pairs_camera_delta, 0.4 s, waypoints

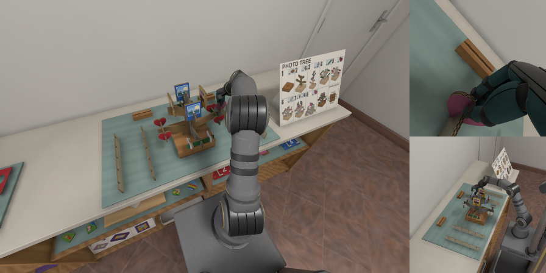R 83 -176 798, 0 63 77, -39 -71 58, 3, tips 12 31 105, 18 45 105, 4 47 105. Base. Head -23 51. Camera 577, 0 -63 -78

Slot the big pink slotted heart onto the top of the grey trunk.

position x=-23 y=-39 z=-146 grip=-3 thumb thumb_x=+1 thumb_y=+6 thumb_z=-2 index index_x=+0 index_y=-4 index_z=-1 middle middle_x=+0 middle_y=-1 middle_z=-1 | base forward=+0 left=+0 turn_left=+0.0 | head pan=+0.1 tilt=-0.1
